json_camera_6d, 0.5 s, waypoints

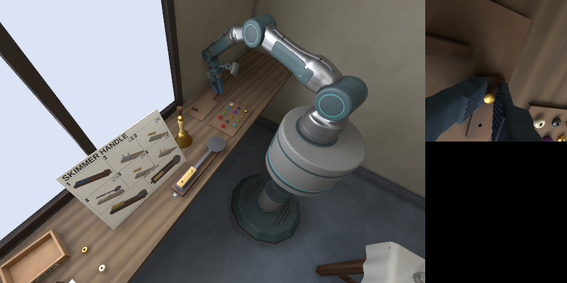R 54 -320 1274, 26 71 65, 82 19 -54, 13. Base. Camera 863, 5 -59 -81
{"arm": {"position": [0.054, -0.320, 1.274], "rotation": [0.510, -0.679, 0.529, 0.819, 0.194, -0.540], "gripper": 0.013}, "base": [0.000, 0.000, 0.000]}

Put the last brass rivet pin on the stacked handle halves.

{"arm": {"position": [0.053, -0.326, 1.269], "rotation": [0.510, -0.680, 0.527, 0.818, 0.194, -0.541], "gripper": 0.008}, "base": [0.000, 0.000, 0.000]}
